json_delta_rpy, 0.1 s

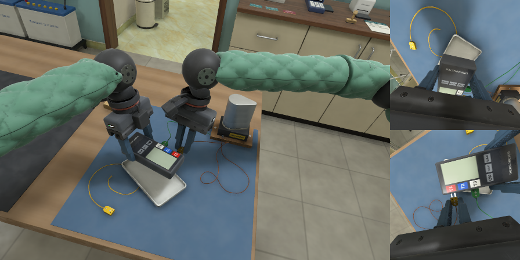R 688 95 111, -16 19 -97, 76 65 1, 15. L 722 199 104, -20 -16 -97, 64 -77 0, 65. Camera 301 266 592, 63 -33 -70, -36 -93 11

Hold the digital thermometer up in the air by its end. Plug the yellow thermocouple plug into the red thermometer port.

{"right": {"grip": 0.00}, "left": {"grip": 0.50}}
